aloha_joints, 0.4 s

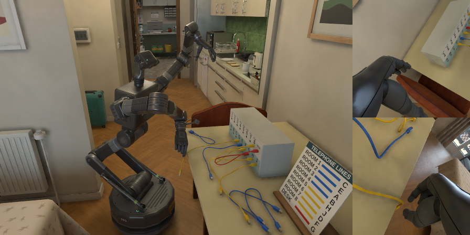R joints 121 18 -126 119 83 -91 155, 420 -143 792, -6 -4 -100, 51 -86 0, 7, tips 15 31 124, 16 62 125, 6 44 71, -10 41 61, -22 40 57. L joints 155 52 -83 88 101 -112 38, 399 300 1266, 0 0 -100, -100 0 0, 96, tips 15 12 123, 21 -106 124, 4 -106 125, -13 -107 122, -28 -104 102. Torso joints 180. Base. Camera 886 -1255 1557, -38 83 -40, 91 41 -2
[2.712, 0.914, -1.454, 1.530, 1.768, -1.951, 0.666, 1.00, 0.015, 0.012, 0.123, 0.021, -0.106, 0.124, 0.004, -0.106, 0.125, -0.013, -0.107, 0.122, -0.028, -0.104, 0.102, 2.116, 0.306, -2.192, 2.071, 1.450, -1.583, 2.701, 0.07, 0.015, 0.031, 0.124, 0.016, 0.062, 0.125, 0.006, 0.044, 0.071, -0.010, 0.041, 0.061, -0.022, 0.040, 0.057, 0.180, 0.000, 0.000, 0.000]

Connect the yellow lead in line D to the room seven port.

[2.713, 0.913, -1.454, 1.527, 1.767, -1.952, 0.664, 1.00, 0.015, 0.012, 0.123, 0.021, -0.106, 0.124, 0.004, -0.106, 0.125, -0.013, -0.107, 0.122, -0.028, -0.104, 0.102, 2.054, 0.428, -2.149, 2.290, 1.203, -1.650, 2.953, 0.17, 0.015, 0.025, 0.124, 0.015, 0.069, 0.125, 0.007, 0.044, 0.074, -0.010, 0.041, 0.065, -0.021, 0.040, 0.059, 0.179, 0.000, 0.000, 0.000]
